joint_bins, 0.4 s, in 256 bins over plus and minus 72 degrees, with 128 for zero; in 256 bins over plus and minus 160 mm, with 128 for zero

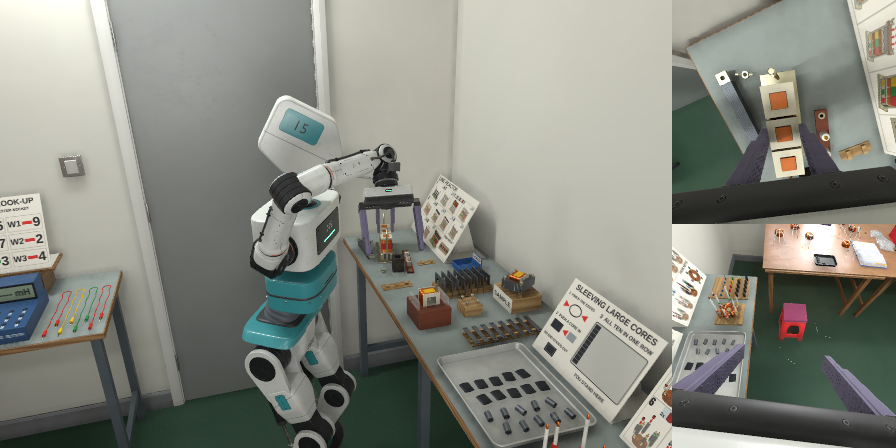R joints 153 24 -117 95 109 -113 114, 429 -257 466, 27 -58 -77, -91 -42 0, 128. L joints 74 124 -85 101 97 -80 86, 166 642 117, 0 0 -100, 95 32 0, 49. Torso joints 355. Base. Camera 728 -1478 1060, -33 86 -38, 94 33 -5

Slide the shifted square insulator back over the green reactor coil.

128 128 128 128 128 128 128 255 128 128 128 128 128 128 128 125 128 128 128 128
